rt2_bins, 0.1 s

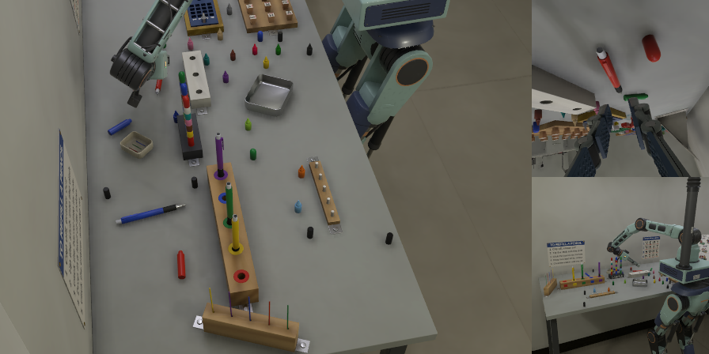R 562 30 850, -22 -79 -58, 96 -27 -1, 26. Base. Camera 615 1357 1921, -16 -63 -76, -97 24 0

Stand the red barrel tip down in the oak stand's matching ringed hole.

0 128 128 127 127 128 128 206 128 128 128
